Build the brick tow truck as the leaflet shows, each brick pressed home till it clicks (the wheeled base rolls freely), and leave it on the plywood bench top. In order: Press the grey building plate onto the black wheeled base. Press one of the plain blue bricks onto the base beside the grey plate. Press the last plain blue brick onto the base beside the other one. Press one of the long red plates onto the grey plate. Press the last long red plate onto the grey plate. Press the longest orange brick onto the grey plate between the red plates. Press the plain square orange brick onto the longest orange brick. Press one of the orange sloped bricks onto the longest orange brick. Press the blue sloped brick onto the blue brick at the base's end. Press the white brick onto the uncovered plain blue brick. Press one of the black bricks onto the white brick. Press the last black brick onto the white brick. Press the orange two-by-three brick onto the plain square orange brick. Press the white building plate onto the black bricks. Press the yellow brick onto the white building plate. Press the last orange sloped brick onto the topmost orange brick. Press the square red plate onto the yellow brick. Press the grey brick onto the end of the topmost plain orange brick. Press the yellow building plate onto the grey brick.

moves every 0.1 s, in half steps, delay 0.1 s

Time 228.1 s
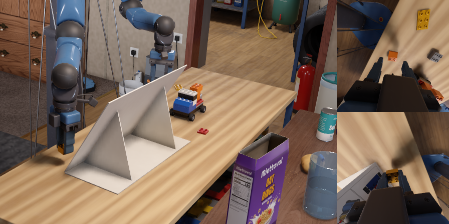C523 R438697620500600500434500575030e429631699 L508693767500600500599500488054e471637838

R511440514
R525426529500498500500
R542432547500496500500
R560450564501494502500
R568470574503492501500
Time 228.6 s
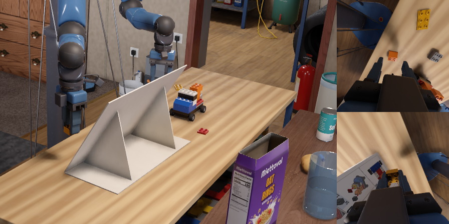C523 R443682626500600499433501575030e430633705 L507693767500600500599500488054e471637838

R570484577502492499500
R571488579502492499500
R571488579502492499500
R571488579502492499500
R571490579500492500500
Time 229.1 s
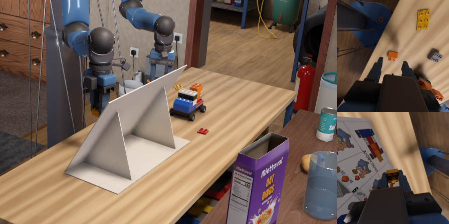C523 R462676647500600500428500569030e431637718 L508693767500600500599500488054e471637838

R572490578500492500500
R572488578502492499500
R571488579501492497500
R572488578498492497500
R572490578498492497500
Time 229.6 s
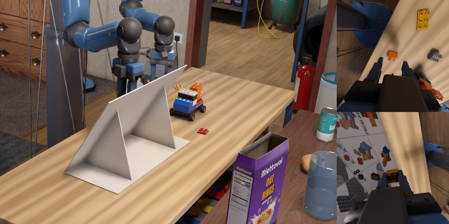C523 R481673668500600499423500564030e431638726 L508693767500600500599500488054e471637838

R572490578500492496500
R572488578500494496500
R575488578500494496500
R573488580501492495500
R572488578501492495500
